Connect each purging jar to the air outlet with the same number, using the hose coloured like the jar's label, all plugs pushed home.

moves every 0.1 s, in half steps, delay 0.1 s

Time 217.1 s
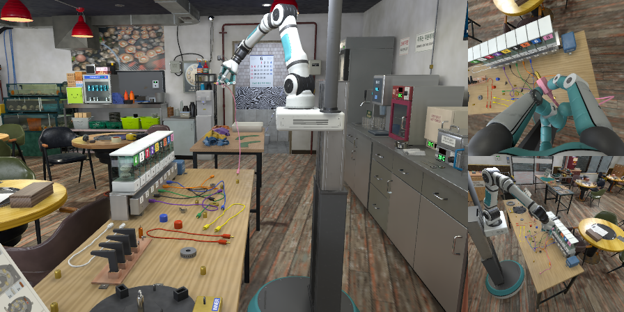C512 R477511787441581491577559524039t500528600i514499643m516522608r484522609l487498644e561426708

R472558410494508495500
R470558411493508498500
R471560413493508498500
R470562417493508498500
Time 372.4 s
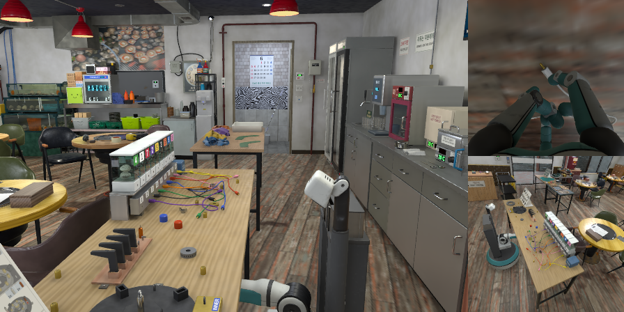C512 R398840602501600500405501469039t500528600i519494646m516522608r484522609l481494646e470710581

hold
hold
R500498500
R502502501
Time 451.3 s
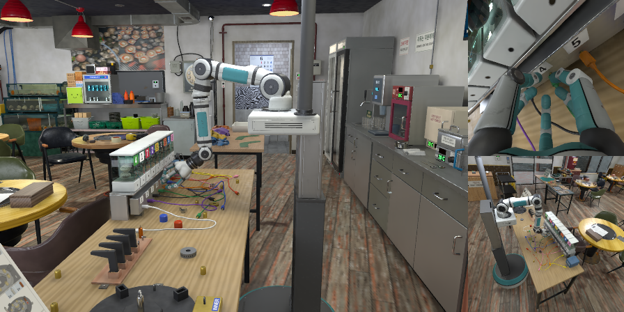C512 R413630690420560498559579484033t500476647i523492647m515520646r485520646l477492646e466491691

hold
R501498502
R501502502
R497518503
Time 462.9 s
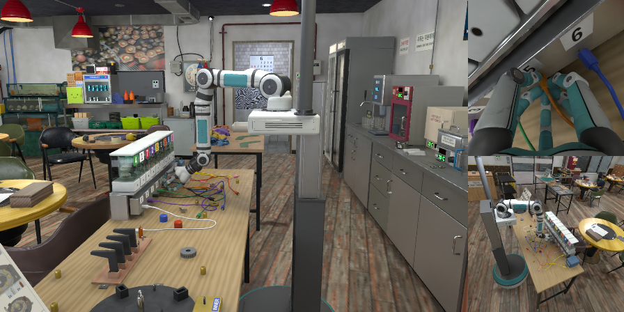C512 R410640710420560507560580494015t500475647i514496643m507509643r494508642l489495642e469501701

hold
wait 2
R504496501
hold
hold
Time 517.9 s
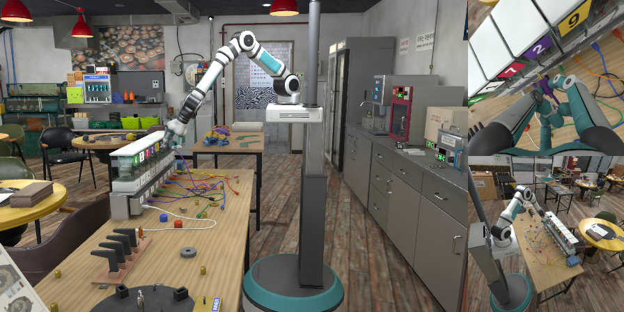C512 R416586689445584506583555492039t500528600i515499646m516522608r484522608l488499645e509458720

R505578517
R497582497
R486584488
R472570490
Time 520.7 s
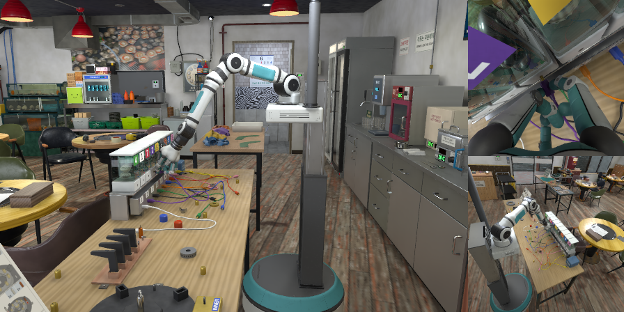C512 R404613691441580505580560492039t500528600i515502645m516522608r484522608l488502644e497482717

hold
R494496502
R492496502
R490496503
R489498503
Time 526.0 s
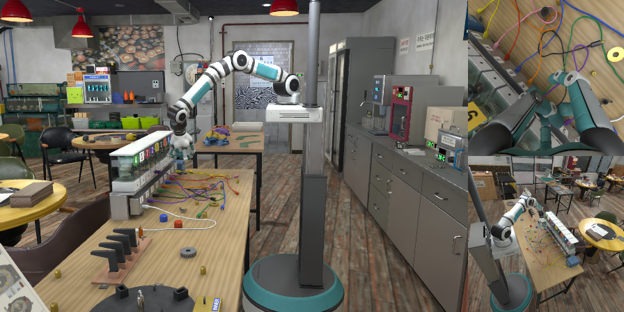C512 R438597690506590543461541418039t500528600i520493647m516522608r484522608l480494646e503479709

R526498503490536503500
R524498503490536501500
R526500503489536499500
R525502501491536497500
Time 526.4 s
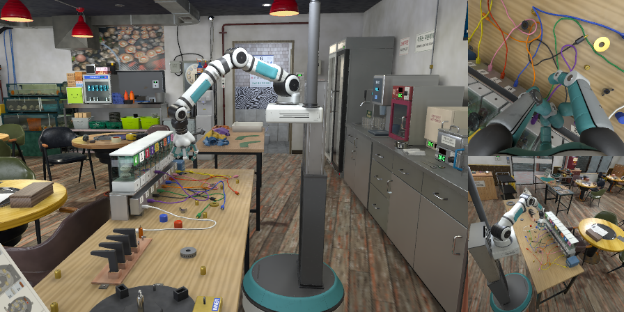C512 R443597690514593534442536427039t500528600i520493647m516522608r484522608l480494646e503476711

R526502503494536495500
R524504503496536493500
R523506501496538493500
R524506503496538493500
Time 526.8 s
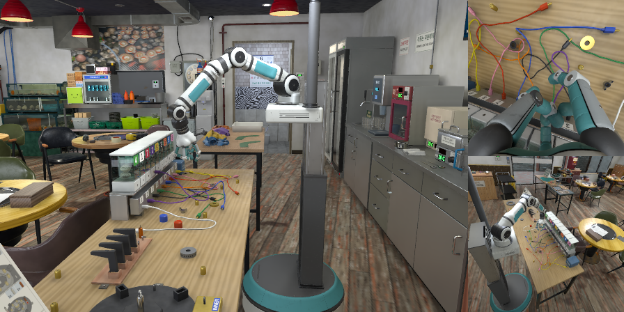C512 R449599689527593523423536447039t500528600i520493647m516522608r484522608l480494646e501476714

R524506503496536493500
R524508503496536495500
R524510503498536494500
R521512502498538494500
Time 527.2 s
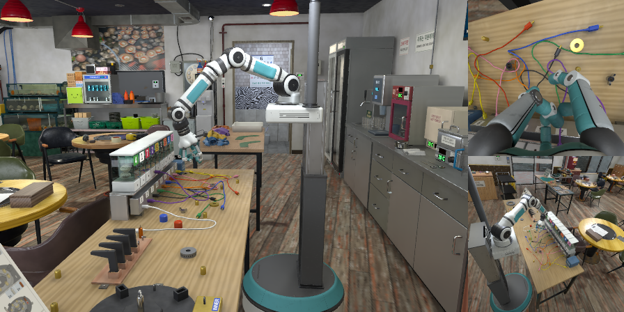C512 R453600689536592514414538467039t500528600i520493647m516522608r484522608l480494646e500476717

R521514502498538494500
R520516502499536496500
R516518504501536496500
R514520504501538496500
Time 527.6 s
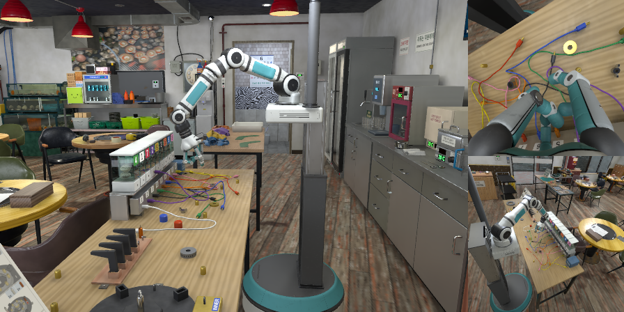C512 R458605689542591501409542495039t500528600i520493647m516522608r484522608l480494646e498476720

R511520503501538496500
R511520503501538498500
R511522503500538500500
R509522503501536502500
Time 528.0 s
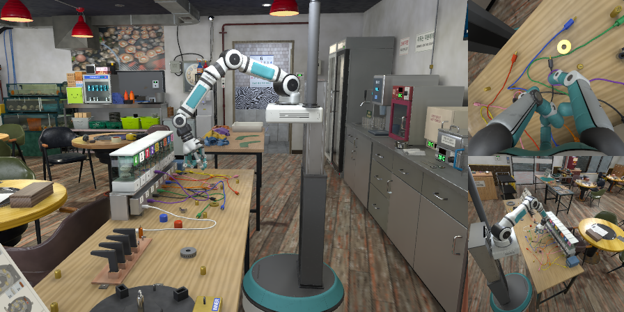C512 R460609689543590491412544519039t500528600i520493647m516522608r484522608l480494646e496477722

R509522503501536502500
R507522504499538502500
R507522504499538502500
R507528502501536502500
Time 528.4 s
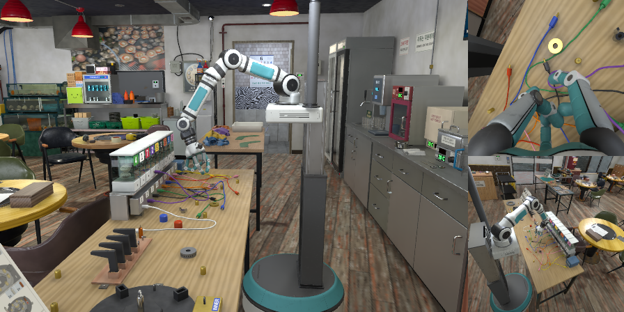C512 R461615689537590479420543543039t500528600i520493647m516522608r484522608l480494646e495477725

R509538502501530502500
R509564502501518502500
R507586502
R505588503
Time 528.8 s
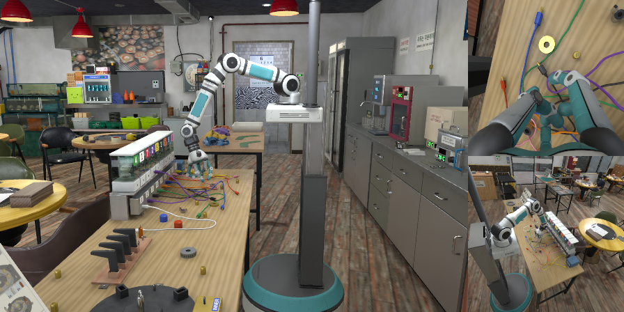C512 R462629689533591474429542557039t500528600i520493647m516522608r484522608l481494646e492486725

R502570501
R502538501
hold
hold
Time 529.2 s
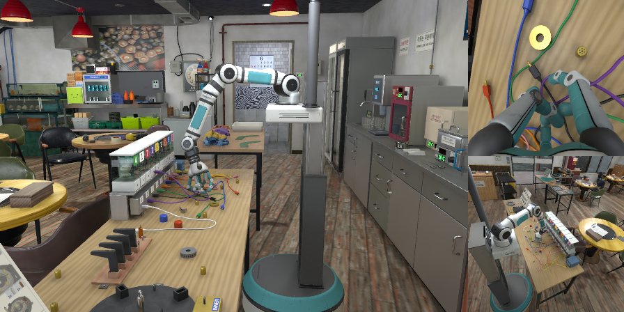C512 R462639689532591474429542557039t500528600i520493647m516522608r484522608l480494646e490494724

hold
Ri498501500l502501500
R502498501
hold
Rl501500500
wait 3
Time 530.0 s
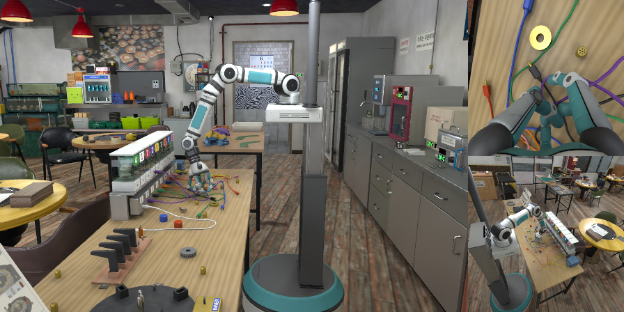C512 R462639689532591474429542557039t500528600i518494647m516522608r484522608l482494647e490494724

hold
hold
R534514496493502490500t500500499
R560528492486502481500
R546532494490500486500t500500499
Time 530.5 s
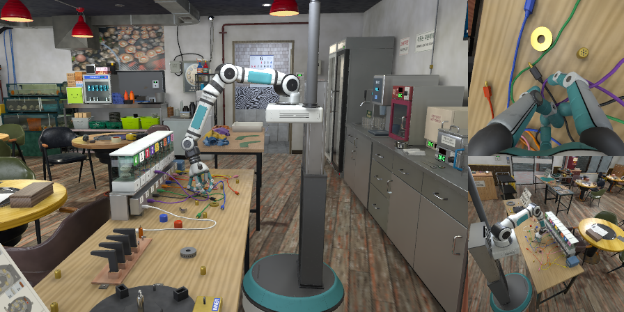C512 R467642688537588470432547556039t500528599i518494647m516522608r484522608l482494647e490498724

R516526499
R504520501
R501514502t500500501
hold
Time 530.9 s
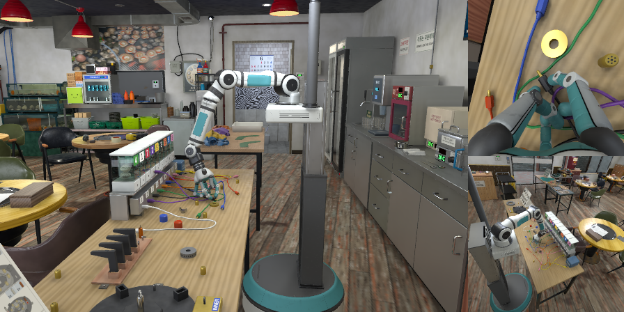C512 R471647687540586468434552554039t500528599i518494647m516522608r484522608l482494647e489503724

hold
hold
Rt500500499
Ri497501500l503501500
Ri494502497l506502497
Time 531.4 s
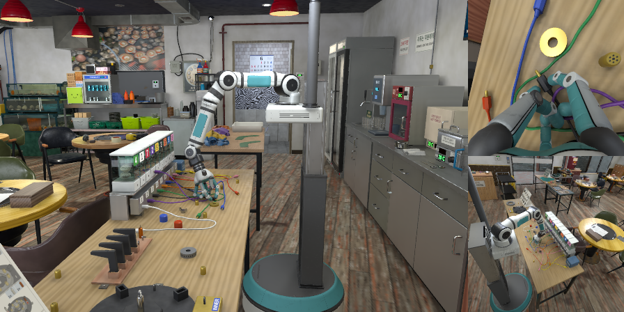C512 R471648687540586468434551554039t500528600i518494647m516522608r484522608l482494647e489503724

Rt500500499i494502497l506502497
Ri494502497l506502497
Rt500500501i494502497l506501497
Ri494501497
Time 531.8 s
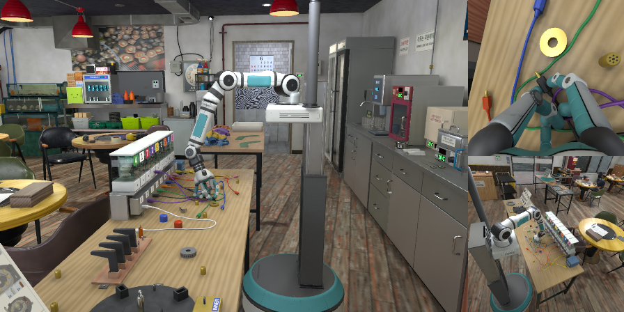C512 R471648687540586468434551554039t500528598i515496646m516522608r484522608l486496645e489503724

Rt500500502
hold
hold
Rt500500499
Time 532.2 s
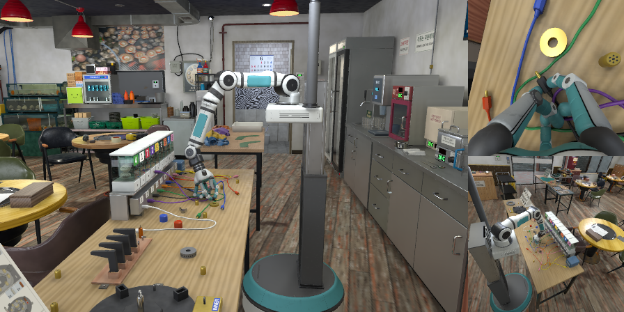C512 R471648687540586468434551554039t500528600i514496646m516522608r484522608l486496645e489503724

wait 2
R502504501t500500501
R502508501
R502506501
R503506503
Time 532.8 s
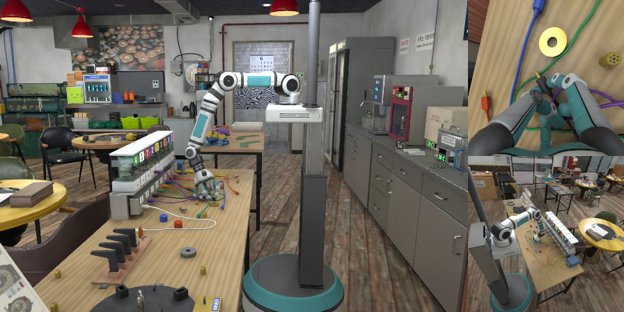C512 R470648687540586468434551554039t500528600i514495645m516522608r484522608l486495645e489504724

hold
Ri495503497
Ri491504498l509504499
Ri484506490l516506490
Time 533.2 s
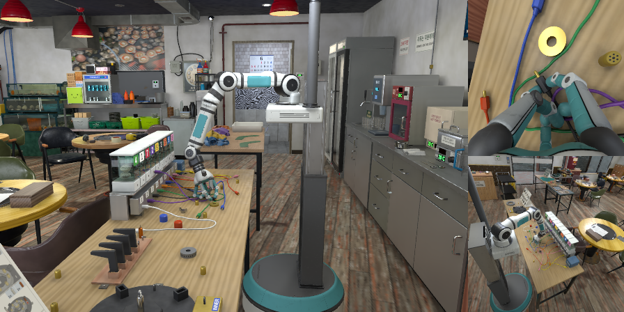C512 R470649687540586467434552554039t500528600i514494645m516522608r484522608l486495645e489504724

R504504501
Ri483506489
Ri484505490l515504490
hold
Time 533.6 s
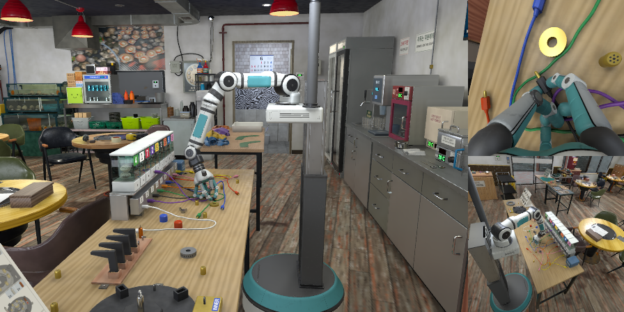C512 R471648687540586468434552554039t500528600i513496645m516522608r484522608l487496645e489504724

hold
hold
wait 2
R503492503
R503482503
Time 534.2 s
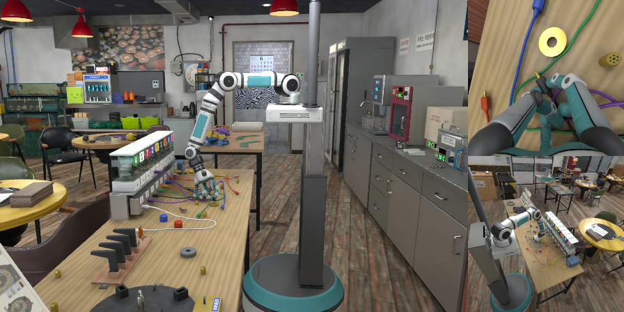C512 R470648687540586467434552554039t500528600i513496645m516522608r484522608l487496645e489504724

R502482501
hold
hold
hold
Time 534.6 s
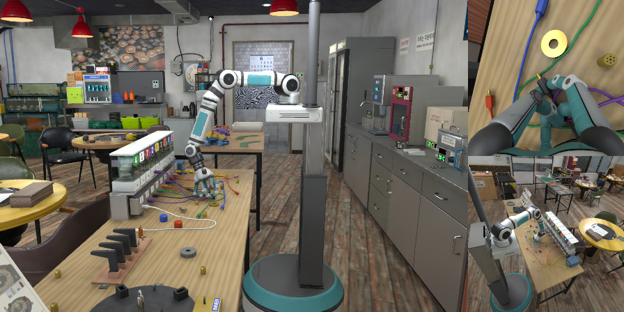C512 R471646687540586468434551554039t500528600i513498645m516522608r484522608l487498645e489501724

R486468515
R473438527
R477428528
R495440525
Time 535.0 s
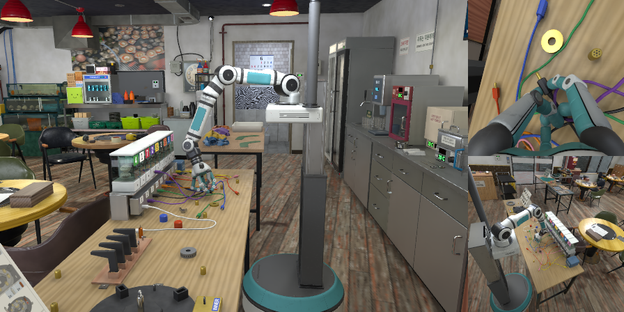C512 R466636691540586468434551554039t500528600i513498645m516522608r484522608l487498645e489493728

R514454527500492500500
R530468529498482501500
R524478524498472501500
R514486519500464500500
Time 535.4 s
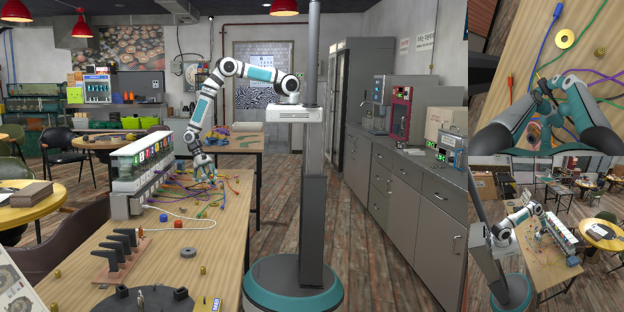C512 R470628697543586472427551545039t500528600i513498645m516522608r484522608l487499644e491485729

R507488515500462500500
R505488515498462501500
R500488515498462501500
R498488515500462500500
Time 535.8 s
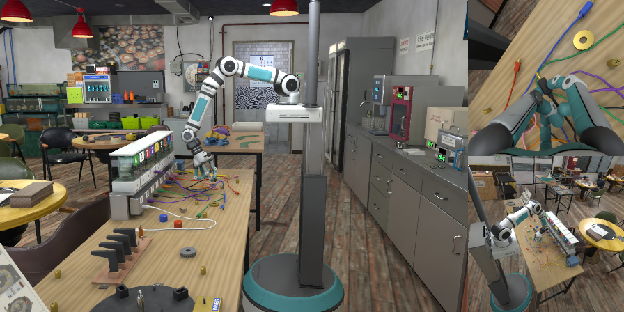C512 R471626700548586483418551525039t500528600i513499645m516522608r484522608l487499644e491485728

R498488515500462500500
R496488514498462501500
R496490514498464501500
R494488514500464500500
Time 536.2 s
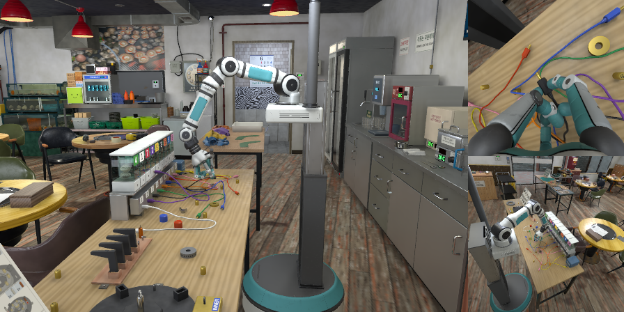C512 R470624703551586497414551500039t500528600i513499645m516522608r484522608l487499644e492486726

R494488514500462500500
R493488512498462499500
R493490512498462499500
R494490514500462500500
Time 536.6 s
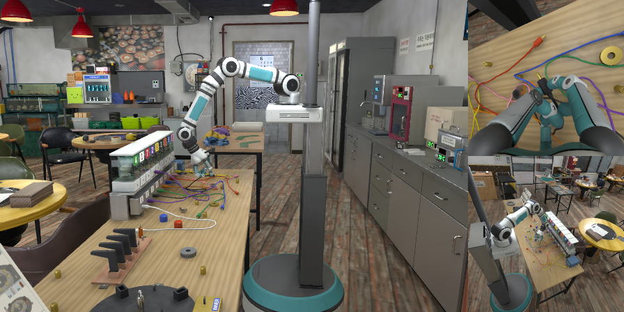C512 R468622706551585510418552475039t500528600i513499645m516522608r484522608l487498645e493486723

R491488513500462500500
R491488513500464500500
R493488512500464500500
R493490512498462501500
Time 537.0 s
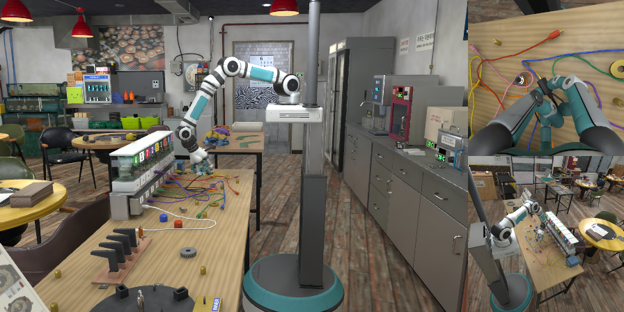C512 R466620709546585524428552453039t500528600i513499645m516522608r484522608l487498645e494486720

R491490513498462501500
R491490513499462498500
R493490511499462498500
R491490511500462500500
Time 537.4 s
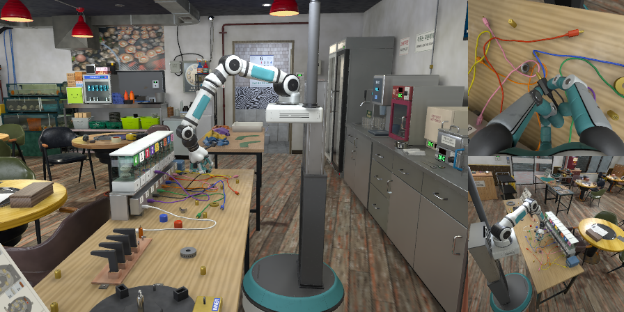C512 R463618712538585535446552434039t500528600i513499645m516522608r484522608l487498645e495484718

R491488513500462500500
R491490513500464500500
R491490511500464500500
R491490511500462500500
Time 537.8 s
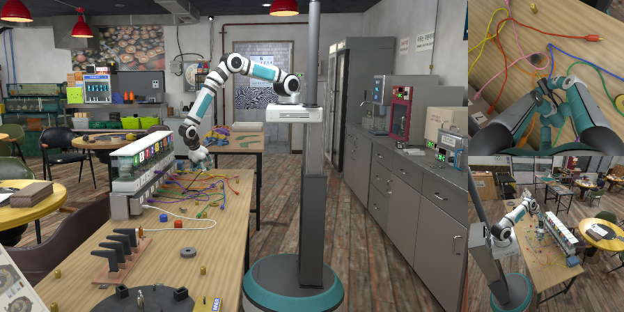C512 R460616715526585545470552420039t500528600i513499645m516522608r484522608l487498645e498481715

R491490511500462500500
R491492513501462498500
R489492512501462498500
R491490511500464500500
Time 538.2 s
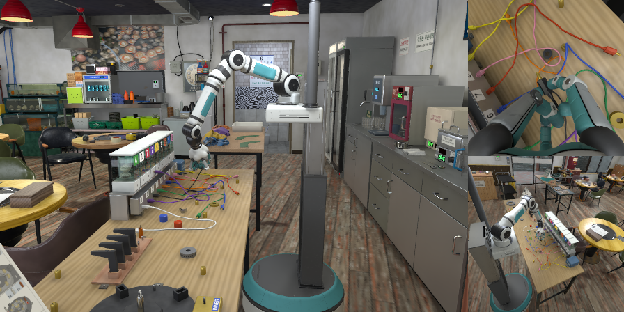C512 R457615717515585551492552415039t500528600i513499645m516522608r484522608l487498645e500479714

R490490509500464500500
R489492512500462500500
R489492512500462500500
R489492512500462500500
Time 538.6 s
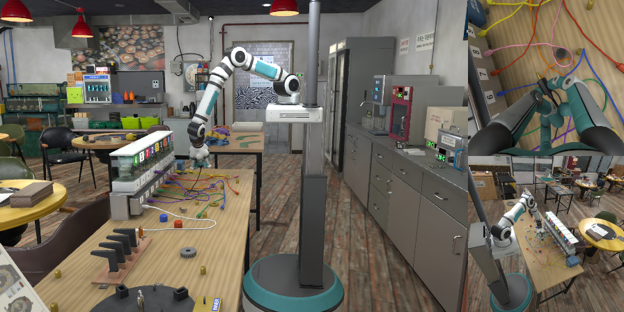C512 R454613719498585553519552417039t500528600i513499645m516522608r484522608l487498645e502474714

R488492510502462499500
R488492510502464499500
R488494510499464498500
R486494510500462500500
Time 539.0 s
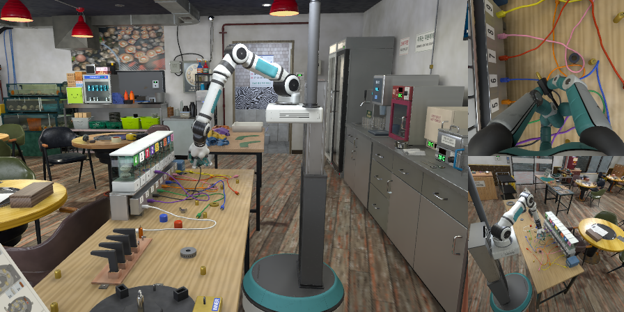C512 R450612721485585551542552426039t500528600i513499645m516522608r484522608l487498645e503470715

R486492510500462500500
R488492510502464499500
R488494510502464499500
R488494510500462500500
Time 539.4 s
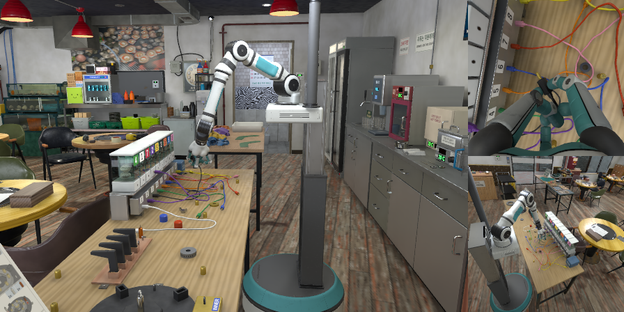C512 R447611723473584546560553439039t500528600i513499645m516522608r484522608l487498645e504468716

R486494510500462500500
R486494508500462500500
R486494508502462499500
R486496510502464501500
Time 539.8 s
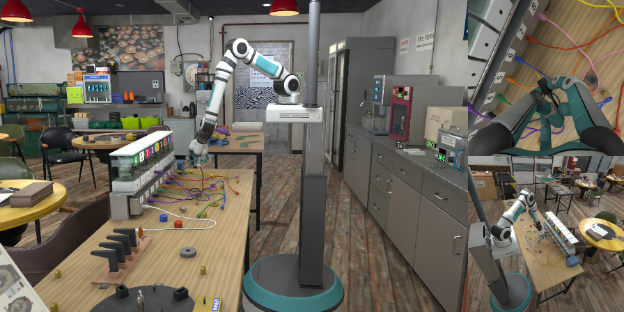C512 R443611724461584537575552460039t500528600i513499645m516522608r484522608l487498645e504465720

R486496508501464502500
R482494510500464500500
R460492512502474499500
R438496517502484499500
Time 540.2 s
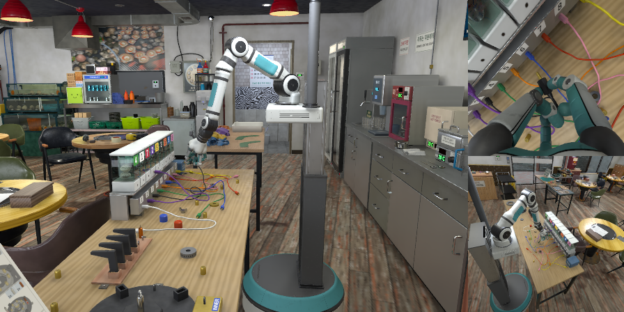C512 R438610726453584526583553481039t500528600i513499645m516522608r484522608l487498645e504463724

R418502519500486500500
R406506522499486502500
R416514519499484502500
R435520511500484500500
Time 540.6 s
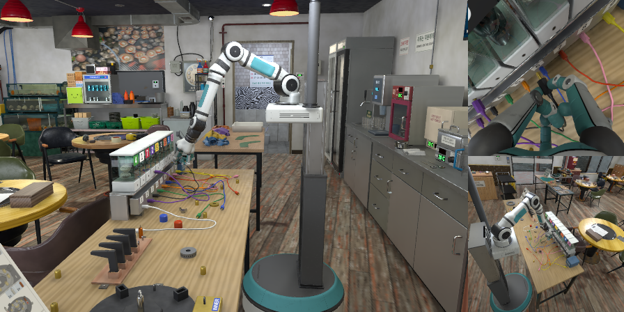C512 R419611729450584521584553491039t500528600i513499645m516522608r484522608l487498645e498468730

R464512507500488500500
hold
hold
hold
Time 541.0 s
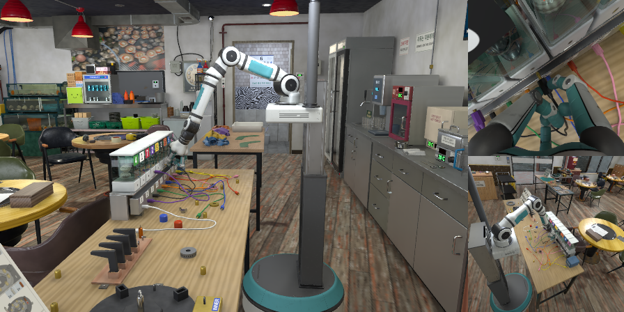C512 R412614730449584518585553497039t500528600i513499645m516522608r484522608l487498645e494473733

R502498501
R501500502
R496500501500496500500
R494500500500492500500
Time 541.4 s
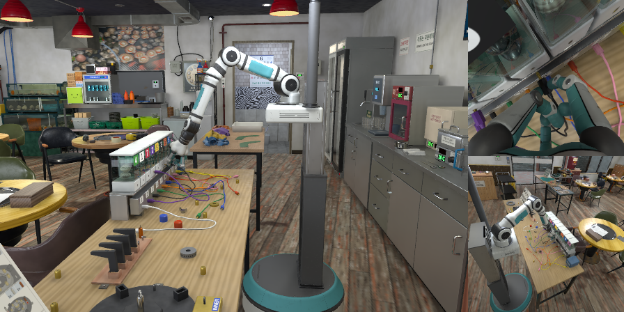C512 R412614730449584518585553497039t500528600i513499645m516522608r484522608l487498645e494473733

R494498502
R493498504
R492498502
R494498502501500502500
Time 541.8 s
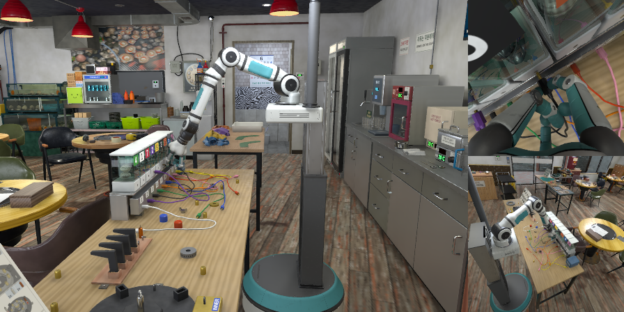C512 R410614730448584516585553500039t500528600i513499645m516522608r484522608l487498644e494474734

R497496503501498510500
R499494502501498516500
R496494501502498512500
R496496501
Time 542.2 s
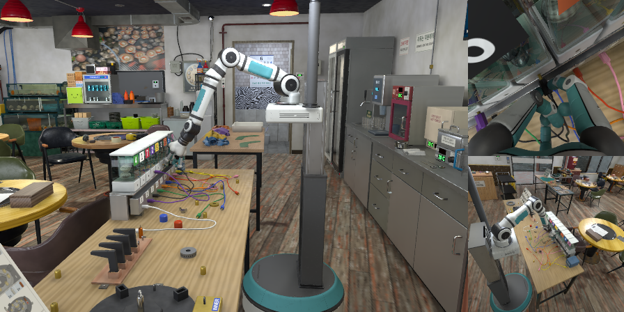C512 R409614730442580516581559501039t500528600i513500644m516522608r484522608l487500644e493475733

R494498502499500502500
R494498502
R495496504
hold
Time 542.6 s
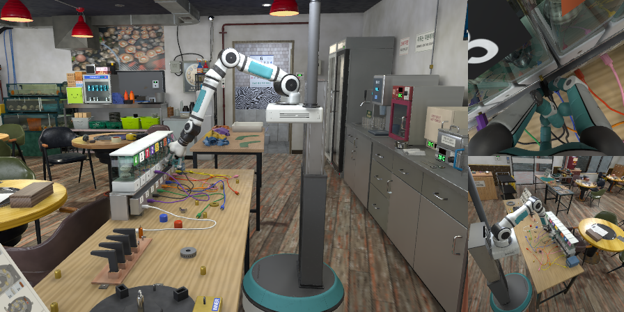C512 R408614730441579516580560501039t500528600i513503644m516522608r484522608l486501644e493475733

hold
hold
R495496504
R491496505
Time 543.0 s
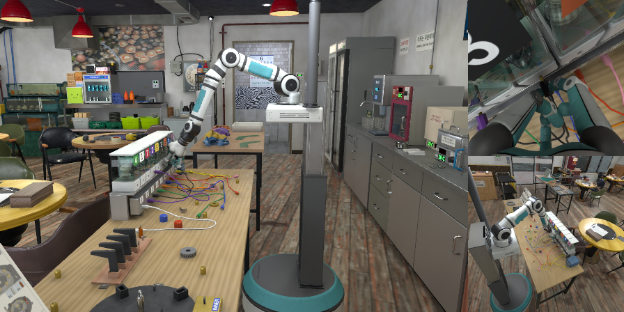C512 R408614730441579516580560501039t500528600i513503644m516522608r484522608l486501644e493475733

R489496505
R489496503
R487496504
R489496503
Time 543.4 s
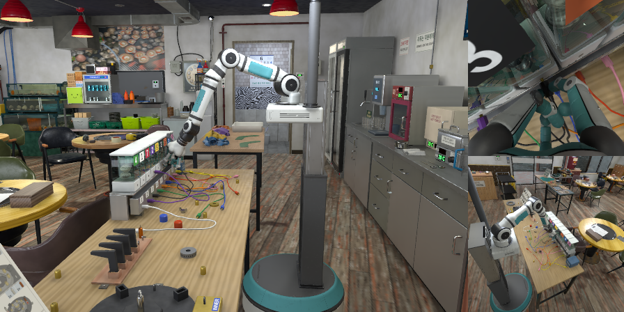C512 R406614730441579516580560501039t500528600i513504643m516522608r484522608l486503643e493476734

hold
hold
hold
hold
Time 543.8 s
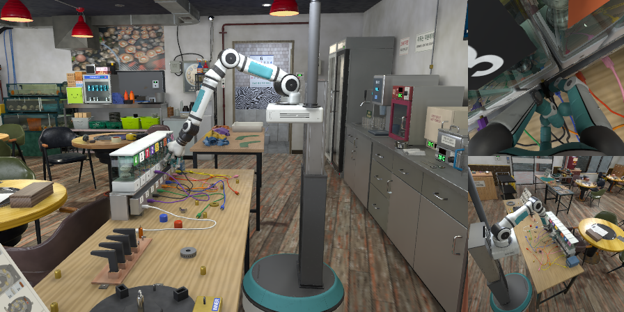C512 R406613730441579516580560501039t500528600i513505643m516522608r484522608l486503643e493476734

Ri509497500l491497500
hold
Rl491497500
Ri509495500l491495501
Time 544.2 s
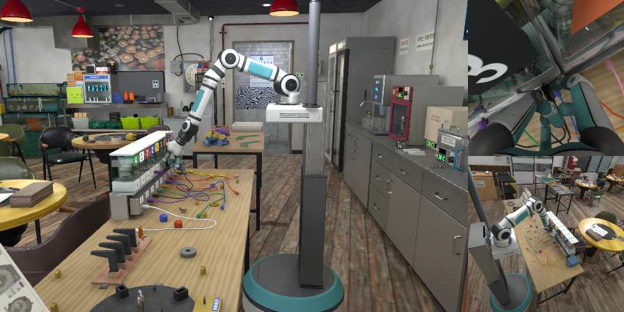C512 R405613731441579516580560501039t500528600i519502642m516522608r484522608l480501643e493476734

Ri503494502l498495502
Ri500494503l502495503
Ri496496503l505497502
Ri496498502l504498502
